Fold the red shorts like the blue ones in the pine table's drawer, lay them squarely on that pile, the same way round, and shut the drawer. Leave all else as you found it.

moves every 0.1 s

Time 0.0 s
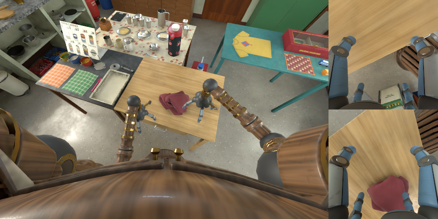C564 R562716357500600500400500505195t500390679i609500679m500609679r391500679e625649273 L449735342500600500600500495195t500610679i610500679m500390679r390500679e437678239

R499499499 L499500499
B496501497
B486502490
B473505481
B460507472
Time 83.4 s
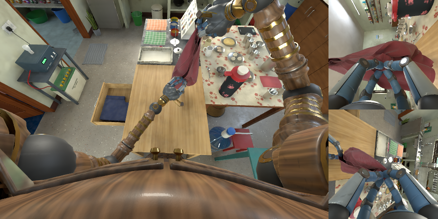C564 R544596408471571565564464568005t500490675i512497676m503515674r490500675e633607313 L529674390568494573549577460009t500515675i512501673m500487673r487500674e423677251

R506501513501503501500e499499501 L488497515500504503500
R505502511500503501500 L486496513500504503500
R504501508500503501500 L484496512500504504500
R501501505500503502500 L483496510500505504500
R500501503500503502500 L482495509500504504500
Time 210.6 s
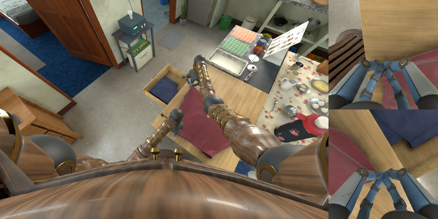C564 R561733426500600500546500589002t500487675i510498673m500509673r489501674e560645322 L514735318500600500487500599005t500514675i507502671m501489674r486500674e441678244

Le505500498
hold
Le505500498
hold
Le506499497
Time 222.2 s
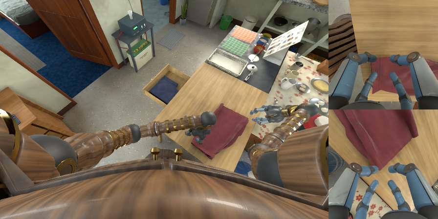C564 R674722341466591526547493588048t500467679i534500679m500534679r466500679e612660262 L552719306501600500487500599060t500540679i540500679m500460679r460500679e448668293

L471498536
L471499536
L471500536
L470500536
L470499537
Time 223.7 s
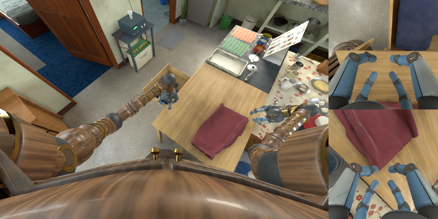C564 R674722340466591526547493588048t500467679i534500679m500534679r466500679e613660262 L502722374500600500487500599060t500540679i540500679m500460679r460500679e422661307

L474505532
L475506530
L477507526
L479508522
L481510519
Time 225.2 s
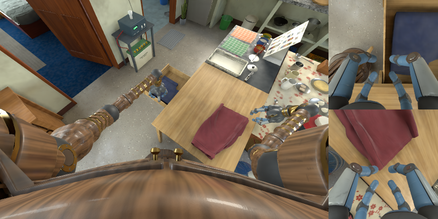C564 R675722340466591526547493588048t500467679i534500679m500534679r466500679e613660262 L483739398500600500487500599058t500539679i539500679m500460679r461500679e420655316

L500528499t500496500i495500500m500505500r504500500
L499528499t500495498i493500497m500507497r508500497
L499525499t500499500i499500500m500502500r501500500
L499515499
L499504499
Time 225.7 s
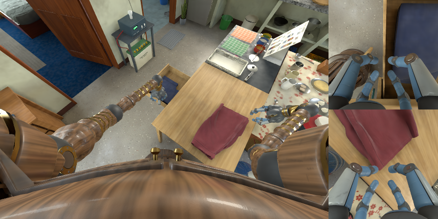C564 R674722340466591526547493588048t500467679i534500679m500534679r466500679e613660262 L483754398500600500487500599046t500533678i533500678m500467678r467500678e424655316

hold
Lt500498500i498500500m500502500r503500500
Lt500495500i495500500m500505500r505500500
Lr505500500
Lt500495500i495500500m500505500r505500500
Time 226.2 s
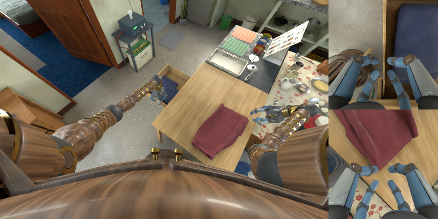C564 R674722340466591526547493588048t500467679i534500679m500534679r466500679e613660262 L483754398500600500487500599040t500529679i530500679m500470679r470500679e424655316

Lt500495500i495500500m500505500r505500500
Lt500495500i495500500m500505500r505500500
Lt500495500i495500500m500505500r506500500
Lt500495500i495500500m500505500r506500500
Lt500495500i495500500m500505500r506500500
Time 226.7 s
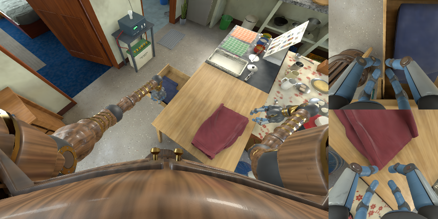C564 R674722340466591526547493588048t500467679i534500679m500534679r466500679e613660262 L483754398500600500487500599025t500522679i523500679m500477679r478500679e424655316

Lt500495500i495500500m500506500r506500500
Lt500495500i495500500m500506500r506500500
Lt500500499i494500500m500506500r507500500
Li494500500m500506500r501500499
Lt500501499i494500499m500506499
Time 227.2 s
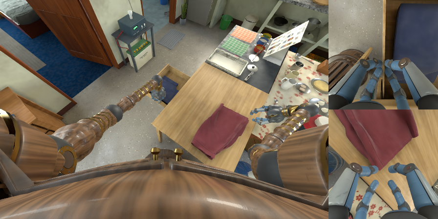C564 R674722340466591526547493588048t500467679i534500679m500534679r466500679e613660262 L483754398500600500487500599015t500519679i516500680m500484680r484501680e424655316

Li494500499m500501499
Lt500497499i494500497m500506497r508499497
Lt500490495i485500491m500517491r520499490
Lt500483490i476501483m499526483r529499482
Lt500482489i473501481m499528481r529497480
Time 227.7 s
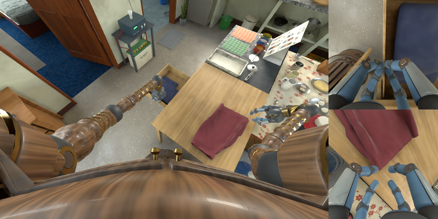C564 R674722340466591526547493588048t500467679i534500679m500534679r466500679e613660262 L483754398500600500487500599008t500517677i512499678m501488679r488504678e424655316

Lr526495482
Lr524494483
Li474502481
Lm498527481r524493484
hold
L496498500
L494498502
L490498505i474503482r524492484
L487498508
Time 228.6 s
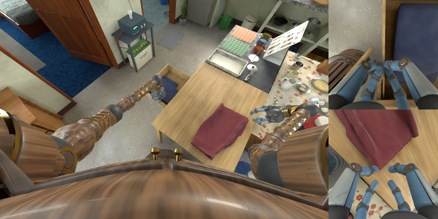C564 R674722340466591526547493588048t500467679i534500679m500534679r466500679e612660262 L482754398500600500487500599007t500515677i511499678m501488678r488504677e424655316

L484498510
L483498511
L482498511i474505482r524492484
L483498510
L483498510
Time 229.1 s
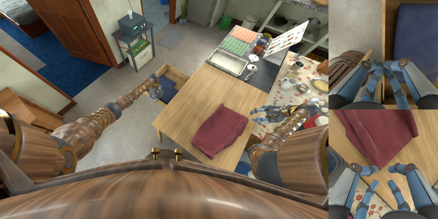C564 R674722340466591526547493588048t500467679i534500679m500534679r466500679e612660262 L476754403501600500487500599007t500515677i511498678m501488678r488503678e422653318

L483498510i474506482r524491484
L483498510
L483498509
L485498508m498528480r524490484
L484498509i474502482m499528480r527498482
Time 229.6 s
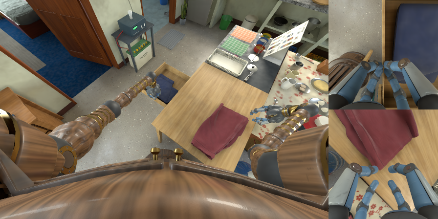C564 R674722340466591526547493588048t500467679i534500679m500534679r466500679e612660262 L472754407501600499487501599007t500514676i510497677m500487679r488502678e421651320

R498498499 L483498509
L484498508
hold
hold
hold
hold
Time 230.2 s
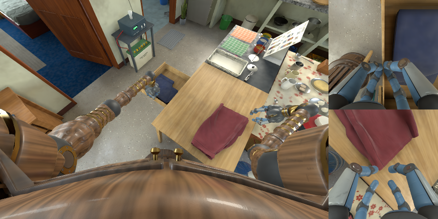C564 R674722340466591526547493588048t500467679i534500679m500534679r466500679e612660262 L470754408501600499488501599009t500513676i508494676m498485680r489503677e421650321

L495498500t500493496i488503492m501517491r513498492
L499498496t500499500i499500500m500501500r501500500
L500498496t500501500i501500500m500499500r499500500
L499497497t500501499i501499499m499498499r499499499
L499486497t500501499i501499499m500498499r499499499
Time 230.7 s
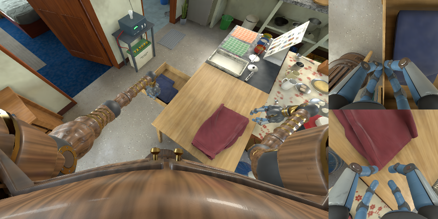C564 R674722340466591526547493588048t500467679i534500679m500534679r466500679e613660261 L471754407500600500487500599015t500517677i511495677m498482680r486504678e422651320

L499473496t500501498i502499499m500498499r498499499
L500466496t500509500i513502501m501491499r488498500
L501466497t500516502i519504502m501486499r483498501e490495503
L501467495t500515503i519504502m501486500r483498502
L503467492t500508502i513503502
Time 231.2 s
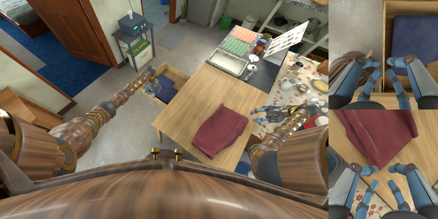C564 R675722340466591526547493588048t500467679i534500679m500534679r466500679e613660262 L471737406500600501486499599041t500531678i527498678m499470679r472501678e415651319

L506467486r494499501
L507466481i503501500m501499500
L509466477i501501500r499499500
L508468477
L505481484
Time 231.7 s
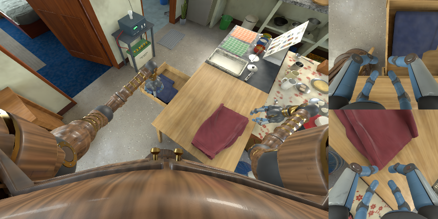C564 R675722340466591526547493588048t500467679i534500679m500534679r466500679e613660262 L476719397500600501486499599048t500534679i533500679m500466679r466500679e411654314

L502494494
hold
hold
hold
R498498500
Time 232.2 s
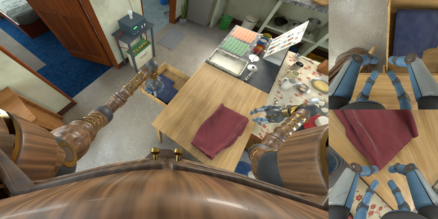C564 R674722340466591526547493588048t500467679i534500679m500534679r466500679e613660262 L476717395500600500487500599048t500534679i533500679m500466679r466500679e411654313

R497498502 B500500498
R495499504 B500499496
R494499505500499500500 B500499494
R492499507500498500500 B500498494
R491499509 L499499499 B500498492
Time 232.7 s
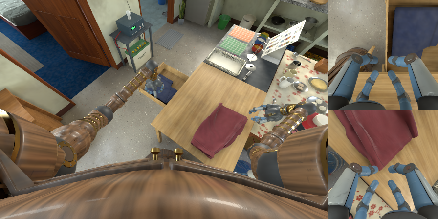C564 R672722343466591525546493589048t500467679i534500679m500534679r466500679e612660263 L476717395500600500487500599048t500534679i533500679m500466679r466500679e411654314

R489499511500498500500 B500498491
R488498512 B500498489
R486498513501498500500 B500498488
R485499514501497500500 B500497487
R484499516500497500500 B500497486
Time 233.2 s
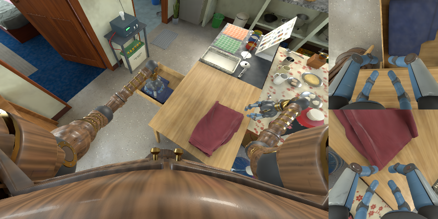C564 R666722350465591524542493590048t500466679i534500679m500534679r466500679e611661266 L476717395500600500487500599048t500534679i533500679m500466679r466500679e411654314

R483498518500497500500 B500497484
R481499518500497500500 B500497483
R479498519501496500500 B500496482
R477498520501496500500 B500496481
R477498520500496500500 B501496480
